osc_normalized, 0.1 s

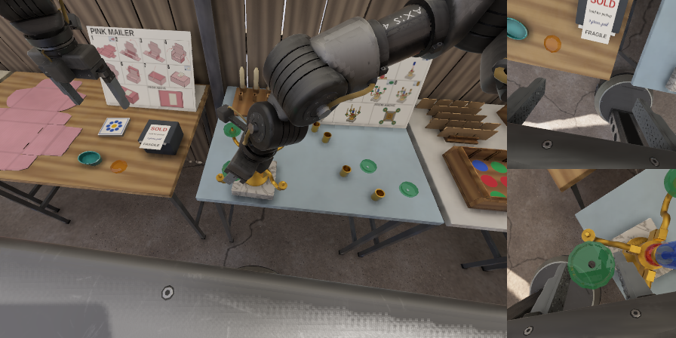R 380 88 219, 14 41 -90, 95 -31 1, 55. L 473 423 314, 0 0 -100, 0 -100 0, 110. Base. Camera 119 11 635, 54 6 -84, 12 -99 0

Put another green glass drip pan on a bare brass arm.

[-0.001, 0.002, -0.008, 0.000, 0.000, 0.000, 0.18, 0.000, 0.000, 0.000, 0.000, 0.000, 0.000, -1.00, 0.000, 0.000, 0.000]
